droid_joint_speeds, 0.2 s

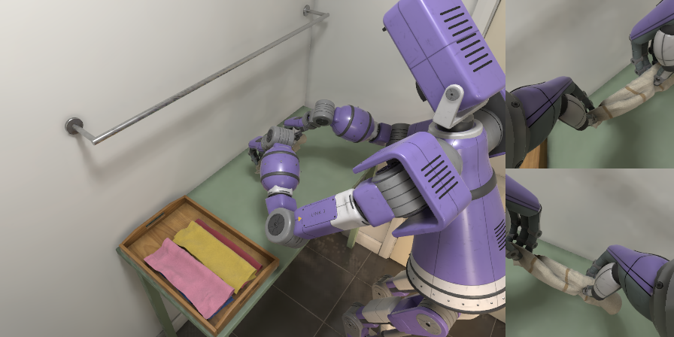R joints 60 13 -43 92 12 -80 46, 584 -25 141, 9 9 -99, 100 -1 9, 9, tips 13 34 124, 22 58 126, 4 58 127, -12 50 122. L joints 56 27 -38 100 21 -76 41, 575 117 141, 9 -8 -99, -100 1 -9, 1, tips 17 -39 123, 21 -58 126, 3 -53 125, -12 -49 121. Torso joints 483. Base. Camera -155 733 972, 58 -45 -68, -63 -78 -2

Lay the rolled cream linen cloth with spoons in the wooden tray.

[-0.01, 0.02, 0.00, 0.04, 0.00, -0.01, 0.01, 1.00, 0.000, 0.000, 0.000, 0.000, 0.000, 0.000, 0.000, 0.000, 0.000, 0.000, 0.000, 0.000, -0.01, 0.00, 0.00, 0.03, -0.01, -0.02, 0.01, 1.00, 0.000, 0.000, 0.000, 0.000, 0.000, 0.000, 0.000, 0.000, 0.000, 0.000, 0.000, 0.000, 0.000, 0.002, 0.016, 0.01]
